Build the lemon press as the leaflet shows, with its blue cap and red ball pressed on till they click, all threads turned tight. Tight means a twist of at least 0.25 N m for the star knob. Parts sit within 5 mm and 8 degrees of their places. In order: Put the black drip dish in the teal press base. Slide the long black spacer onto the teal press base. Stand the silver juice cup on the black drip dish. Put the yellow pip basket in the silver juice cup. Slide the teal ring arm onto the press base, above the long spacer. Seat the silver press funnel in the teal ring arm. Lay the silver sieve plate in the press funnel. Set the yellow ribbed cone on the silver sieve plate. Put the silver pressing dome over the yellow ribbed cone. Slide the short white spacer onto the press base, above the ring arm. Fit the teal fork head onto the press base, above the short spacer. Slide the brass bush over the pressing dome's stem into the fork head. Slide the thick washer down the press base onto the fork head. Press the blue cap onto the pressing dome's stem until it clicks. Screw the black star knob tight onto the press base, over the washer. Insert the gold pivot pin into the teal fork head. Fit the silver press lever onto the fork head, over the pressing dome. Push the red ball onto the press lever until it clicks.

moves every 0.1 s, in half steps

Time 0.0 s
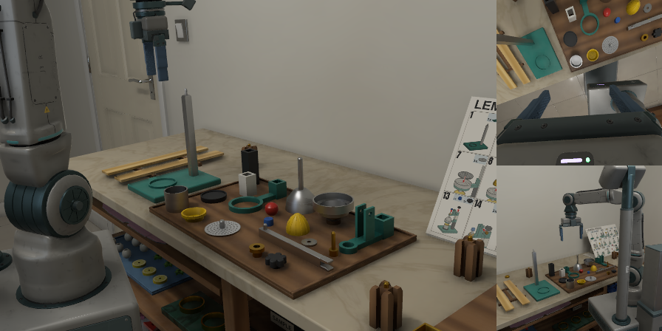C517 R447541550499600500538500408110e412484469

hold
R500494500
R500482500e500482500
R500466500e500464500
R500452500e500454500
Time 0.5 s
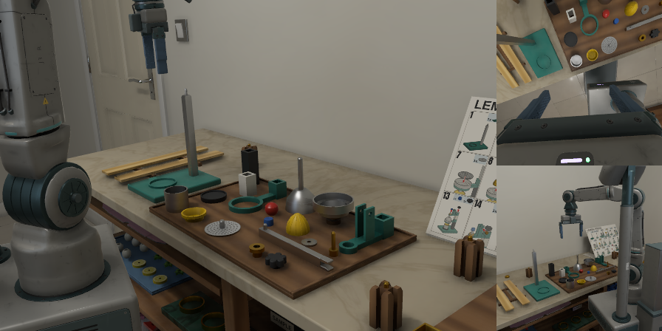C517 R447537550499600500538500408110e412481469

R500444500e500456500
R500450500e500456500
R500456500e500456500
R500458500e500456500
R500456500e500456500
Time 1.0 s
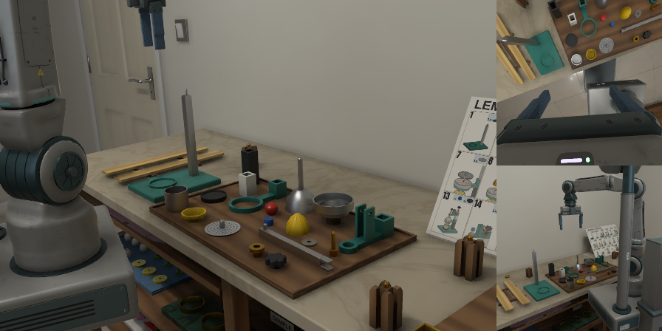C517 R447523550499600500538500408110e412469469

R500460497e499456498
R502470499e499458498
hold
R500498500
hold
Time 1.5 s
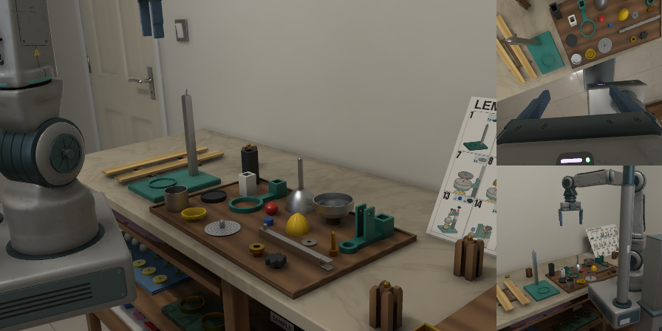C517 R447519550499600500538500408110e412461469

hold
hold
R507524505500504500477
R513550510500510500500
R521578516500514500500
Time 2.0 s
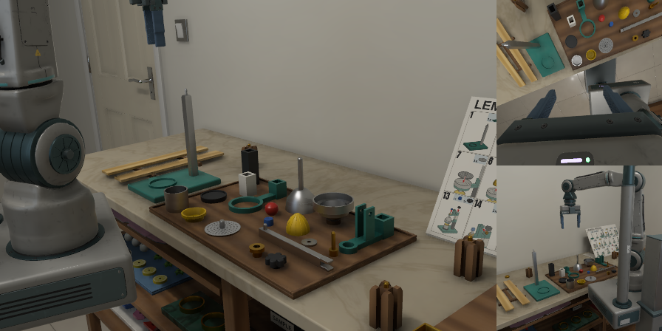C517 R449525551499600500534500406087e413462470

R524592519500516500500
R525602521500518500500
R526602520500520500500
R526602520500520500500
R526600520502518499500
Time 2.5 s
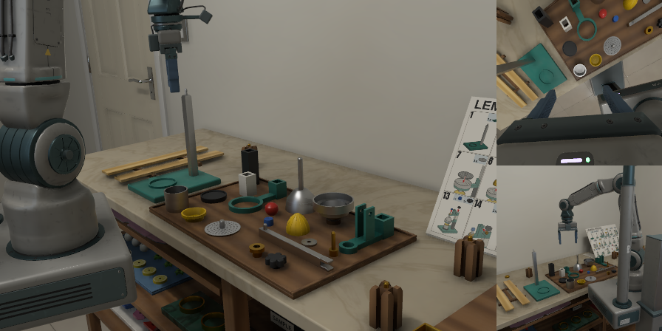C517 R455551557499600499518500402087e418463481

R526602520502518499500
R526602520500518500500
R526602520500518500500
R528602521500518500500
R526600520503520500500
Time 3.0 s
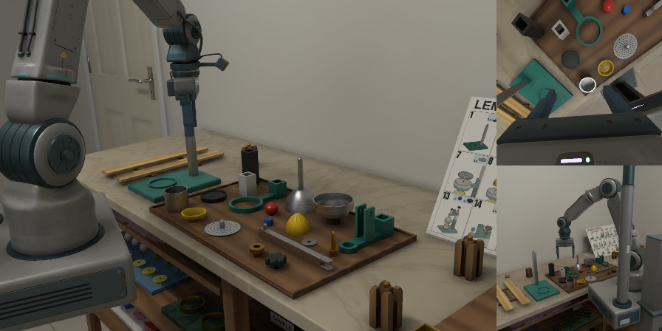C517 R462578562499600499501499400087e428468496

R526600520503520500500
R526600520502518499500e533540571
R525602521500518500500
R525602521500518500500
R525596518502518499500
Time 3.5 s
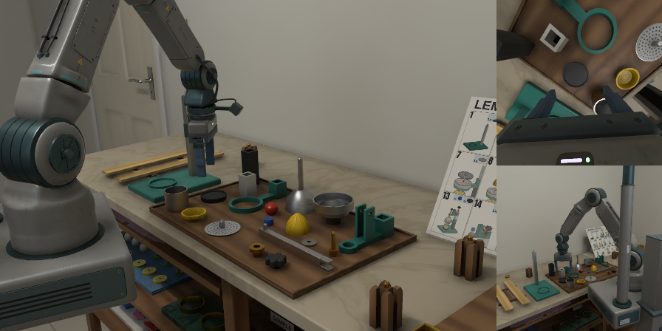C517 R469604567499600500484500401087e437479514

R519576513502512499500
R508556506500506500500
R503528503
R501510502
R500500500502500499500
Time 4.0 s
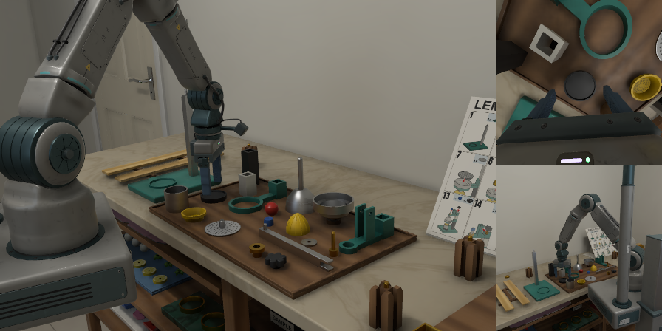C517 R471614569499600500480500402087e442486522

hold
hold
R500512497
R502526496
R502528496
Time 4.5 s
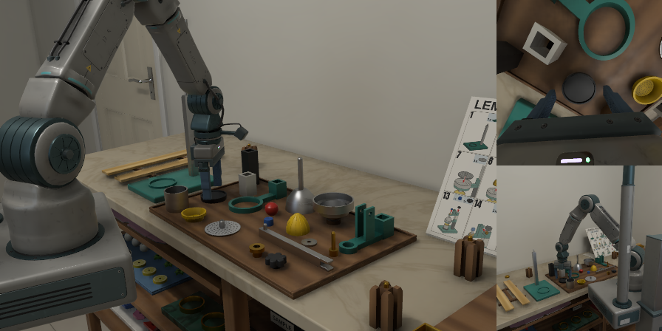C517 R471618568500600500480500402087e443488523

R502520499
hold
R500504500
hold
R500500500500502500475
hold
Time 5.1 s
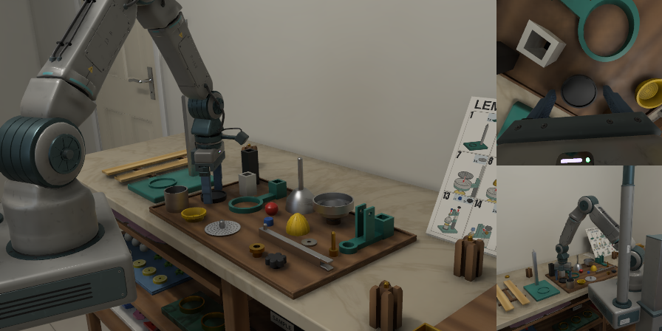C517 R471620568500600500479500402081e444489524

hold
hold
hold
R500498500500500500494
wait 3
R494478505500494500500
R483456511500488500500
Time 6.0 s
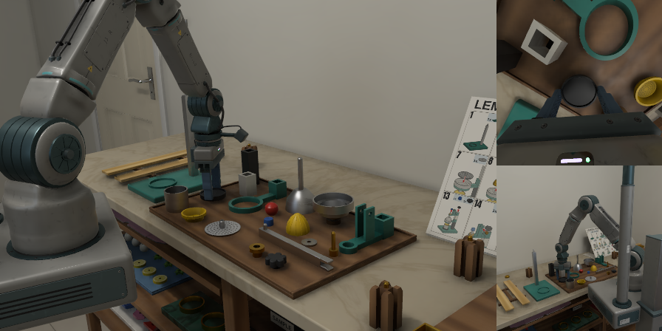C517 R470617569499600500482500402066e443488524

R467456522500478500500
R453472534500470500500
R446484542500464500500
R445486543500462500500
R445488540500462500500
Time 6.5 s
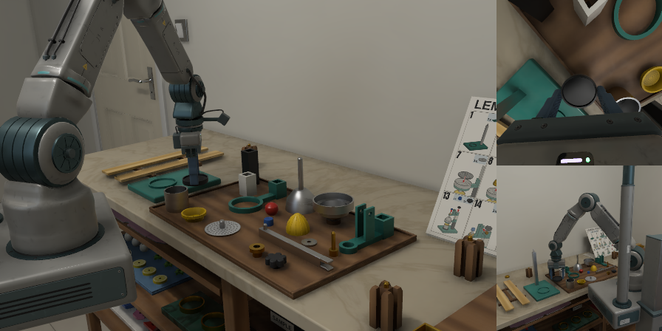C517 R457610578500600500510500401066e437485523

R443490541500462500500
R443490541500462500500
R443488541500460500500
R446488542501462502500
R445492540501462502500
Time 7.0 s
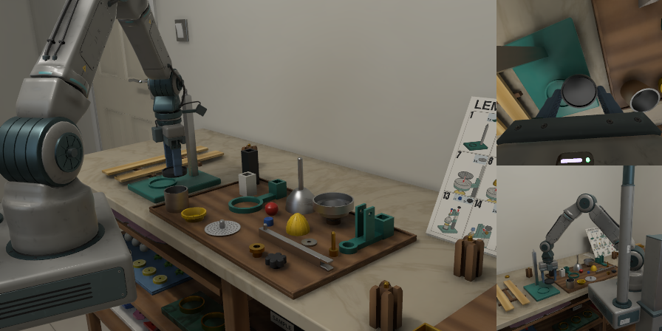C517 R443608588499600500543500410066e432486526

R446498539500464500500
R450508536500466500500
R465526526500476500500
R483538514500488500500
R495528504
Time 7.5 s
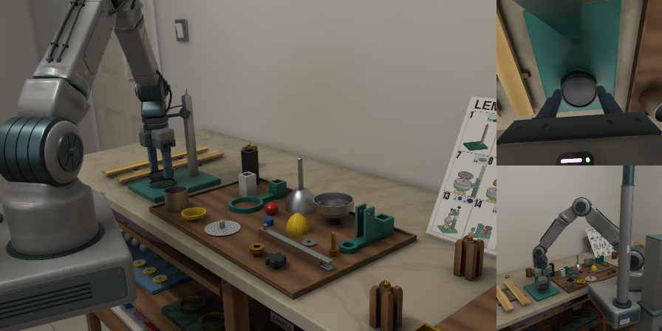C517 R434613595499600499562500421066e430491532

hold
hold
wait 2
R500500500
R500502500500498500500
R501504502
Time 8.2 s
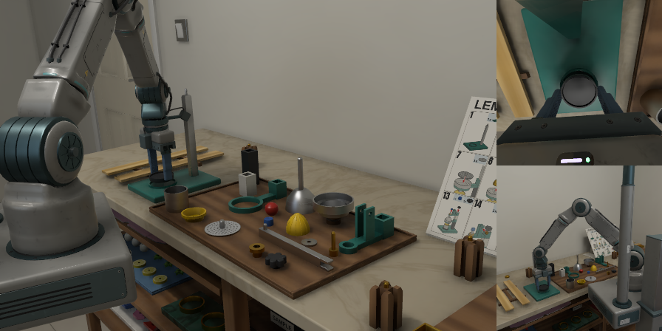C517 R434614595499600500562500421066e430492533

R501506502
R501510502
R500512500
R500512500
R502510499
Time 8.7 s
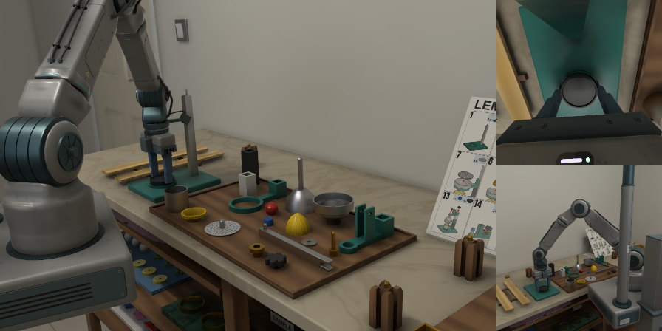C517 R434616595499600500562500422066e430494535

R502510499
hold
hold
R499502498500500500511
hold
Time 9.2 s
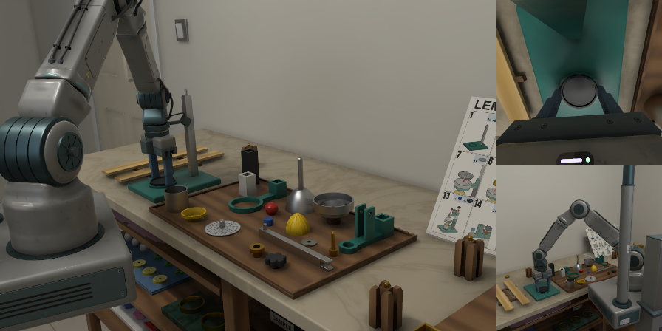C517 R434617595499600500562500422066e430494535

hold
hold
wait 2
R506474495502500496500
R517448489506500492475
R534438475514500483500
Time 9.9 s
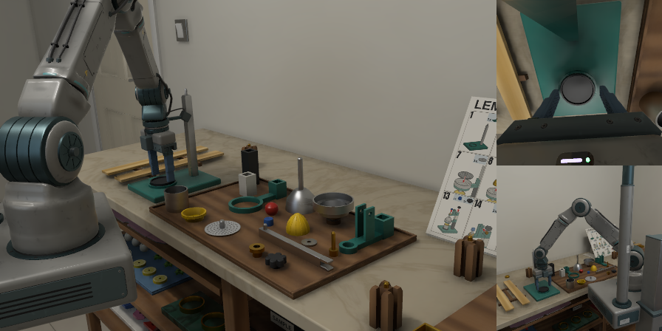C517 R435613594502600502562500422059e429490532

R550446464520502474500
R562454462523502468500
R570454466523502468500
R583456476523502468500
R596456488523502468500
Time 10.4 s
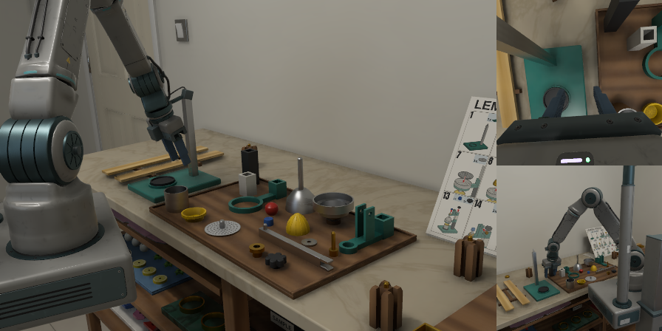C517 R452600586527594521561500421051e418478519

R605460505521500472500
R612462517518500475500
R617466523518502475500
R616466524518502475500
R613472524517502476500
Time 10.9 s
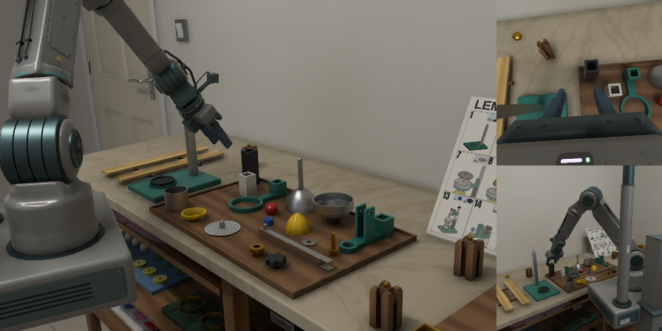C517 R480590590547580536560500420051e412480522

R609482522515502477500
R575508516512500483500
R536530509
R510530502
R504514499502502499500
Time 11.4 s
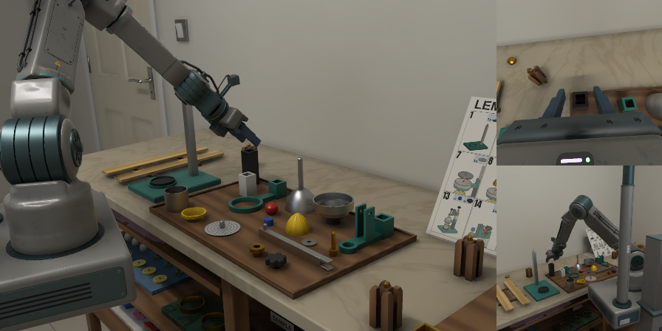C517 R497592594556571542560500420051e409490534

R502502499
hold
hold
hold
R497520500
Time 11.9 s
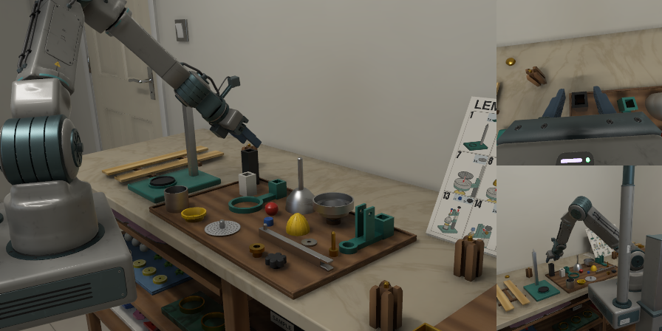C517 R497593593557571542560500420051e409491535

R497540500
R498552501e485546538
R500552500e486546537
R502542499e490538529
R502528499e495526519
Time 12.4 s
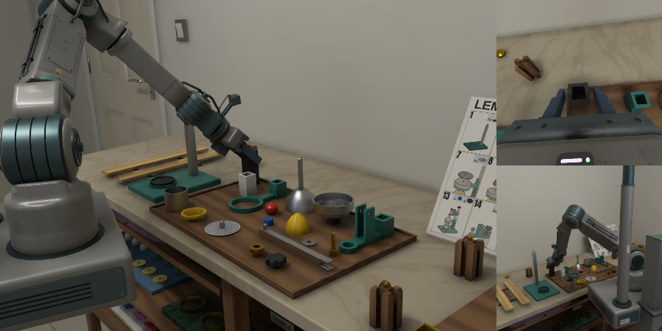C517 R497605594557571542559500420051e406501543

R500512500500498500500e496512508
hold
hold
hold
R500500500500500500471
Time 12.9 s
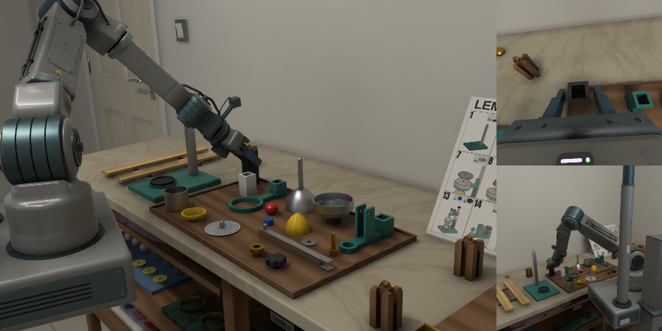C517 R497606594556571543560500420049e405503544

hold
hold
hold
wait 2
R500474500
R498444501
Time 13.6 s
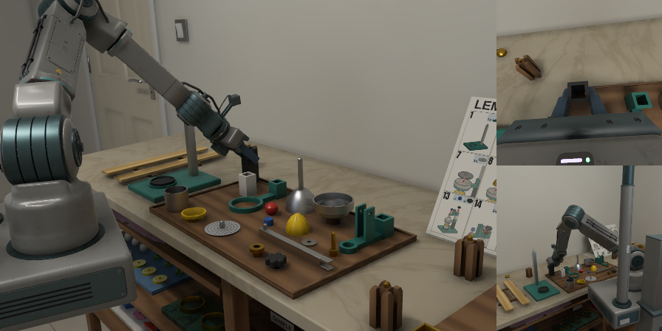C517 R496603594557571542560500420031e405501543

R494414502
R487400503
R479392509
R472392513
R464396516500498500500
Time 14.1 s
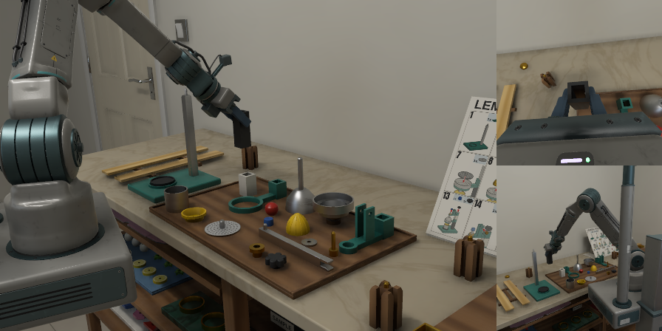C517 R492580595556571542560500420031e409482525

R460400520
R457400520
R455400521e508462434
R454402522
R452404524
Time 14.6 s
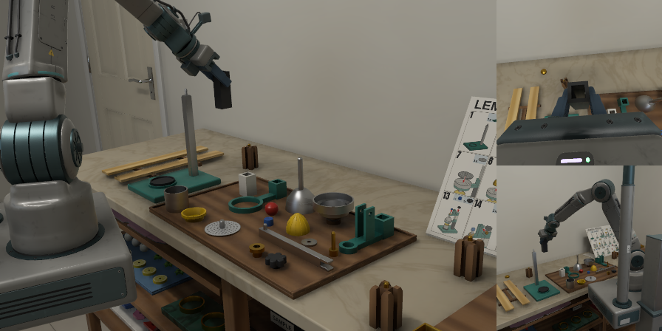C517 R480551601556571543561500421031e411471507

R440414528501498502500
R430422532
R421438536
R418458539
R430496534500498500500
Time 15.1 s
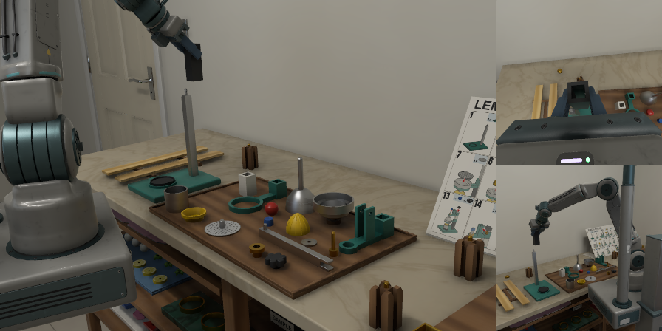C517 R461535610555571544562501421031e408468502

R449528526
R473546514
R488546505
R497530500
hold
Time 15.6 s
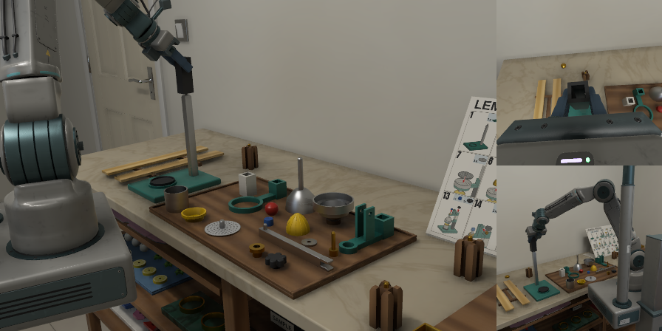C517 R455545612555571544562501422031e404471506

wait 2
R500500497
R500504497
R500508500
R500510500
R500510500
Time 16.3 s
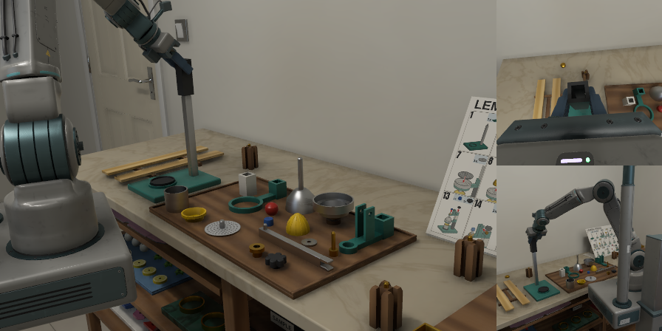C517 R455546612554571544562501422031e404471507

R500510500
R500512500
R500512500
R499510498
hold
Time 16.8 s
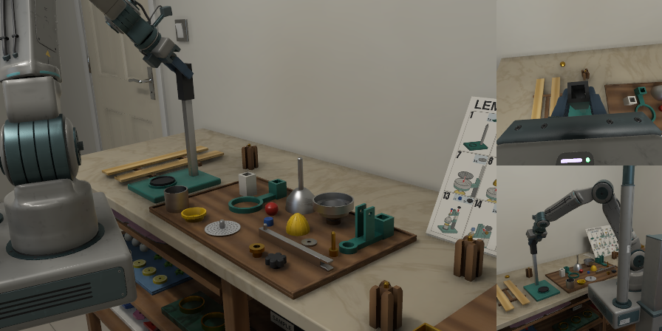C517 R455549612555571544562501422031e403472508

hold
hold
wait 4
R499524498
R499552498
R499574498
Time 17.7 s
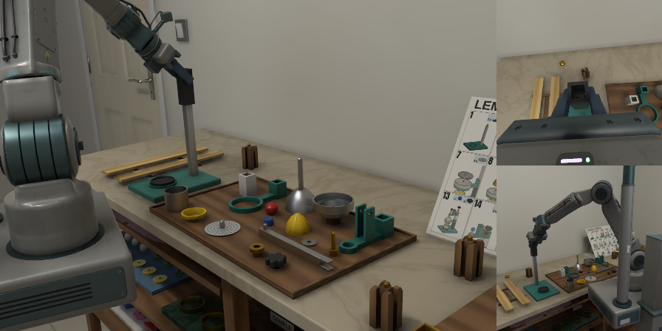C517 R455554612555571545562501422031e402473510

R499578498
R499582498
R499582498
R499582498
R499580498500500500500
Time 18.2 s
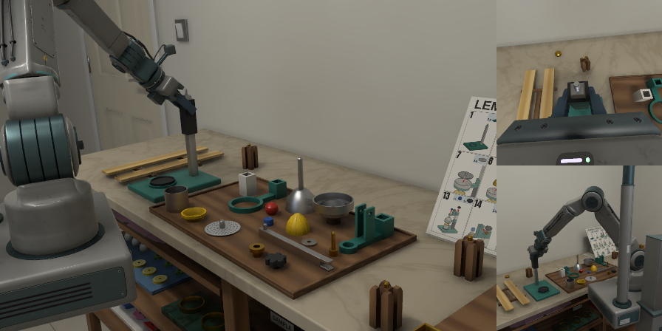C517 R455573612555571544562501422031e395481521

R499580498
R499580498
R499580498
R499578498
R499564498
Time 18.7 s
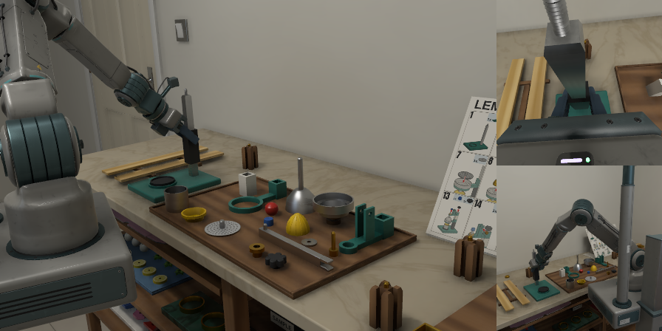C517 R456596612555571544562500422031e383496534

R499546498
R499530498
R499518498
R499508498
hold
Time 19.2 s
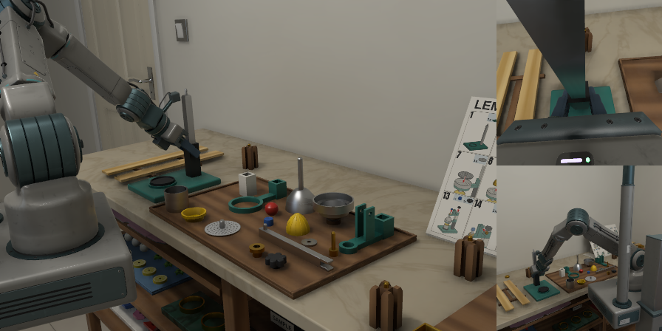C517 R456603612555571544562500422031e379503538

hold
R500500500
hold
hold
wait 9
R500500500500500500513
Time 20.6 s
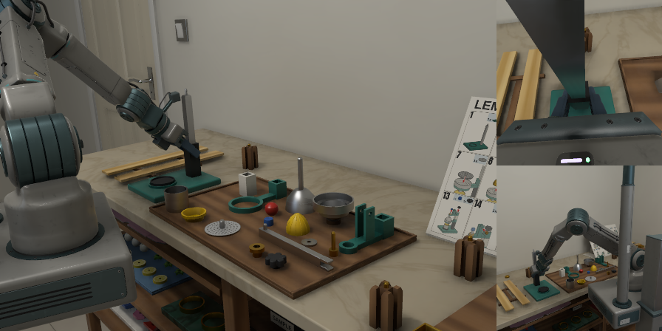C517 R456603612555571544562500422034e379503538

hold
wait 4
R503498500
hold
hold
hold
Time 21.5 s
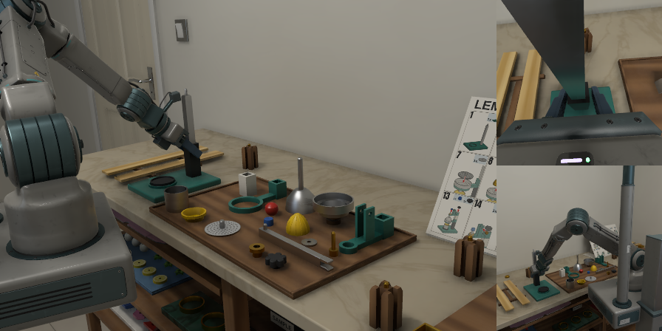C517 R456603612555571544562500422044e379503538

R483486486
R466472471
R445458455
R439454444498500501534
R446462428492500509500
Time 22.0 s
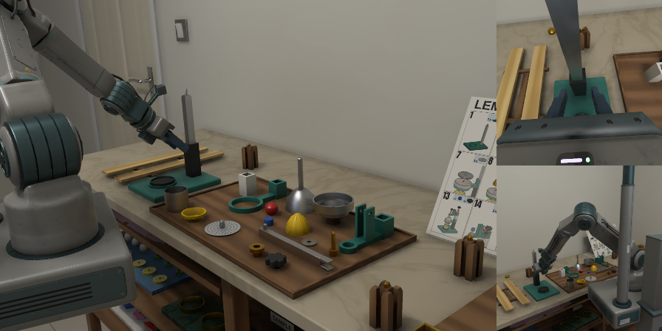C517 R448597605555571544562501422044e372495528

R464476415485500520500
R488498416480500526500
R506512422478500526500
R513518427476500527500
R516518428477500529500
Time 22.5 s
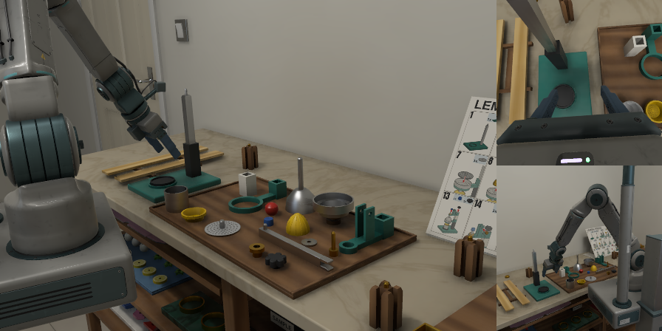C517 R443595584539587531562500422078e398476515

R518518428477502529500
R517520429477502529500
R517520429477500529500
R516520428479500531500
R517518429479500531500
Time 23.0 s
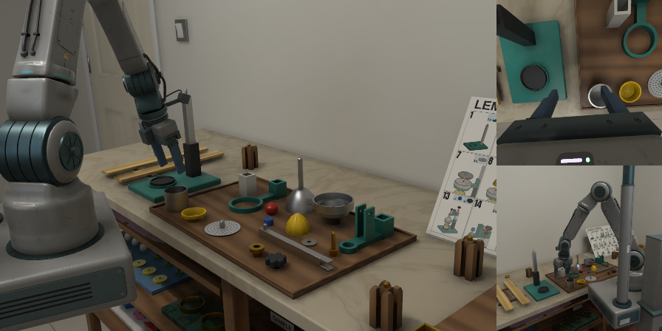C517 R447600565516598512562500421078e424472507

R514518435479500528500
R511524450484500521500
R507528468490500513500
R503520485495500507500
hold
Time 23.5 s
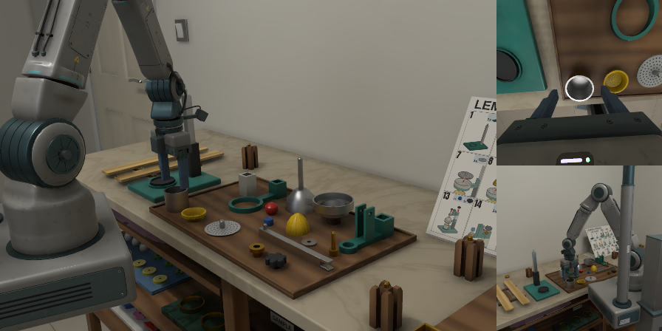C517 R450606554499600500562501421078e435474507

hold
hold
R502522499
R502542499
R500546500
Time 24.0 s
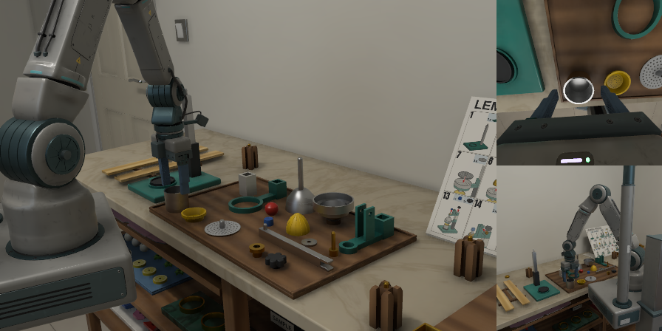C517 R450610554499600500562501421078e437476510

R500532500
R500516500
hold
hold
R499500498499500498475
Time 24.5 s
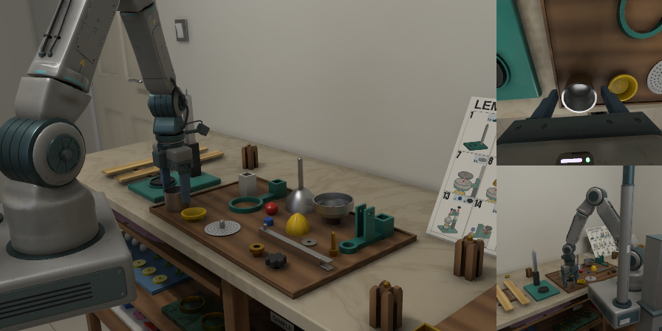C517 R450614554499600500562501421078e438478513

hold
hold
R502500499500500500494
hold
hold
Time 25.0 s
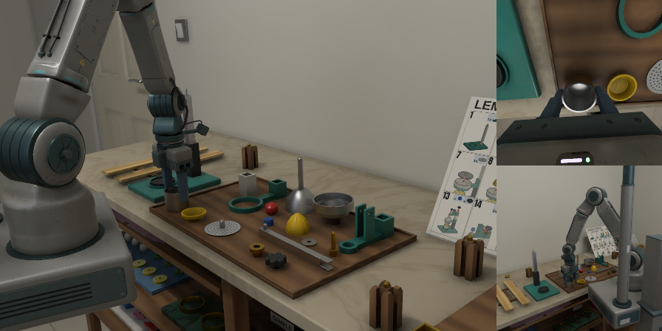C517 R450614554500600500562500421057e437478513

hold
R498478507
R494458518
R482452548
R471464575
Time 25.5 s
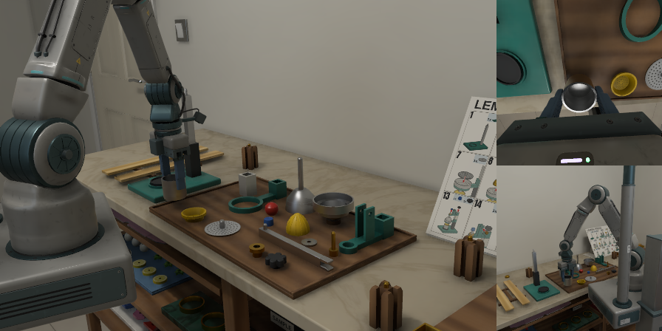C517 R447607560500600500562500421057e435476511

R467474595
R465478599
R463478597
R463480597
R465490593
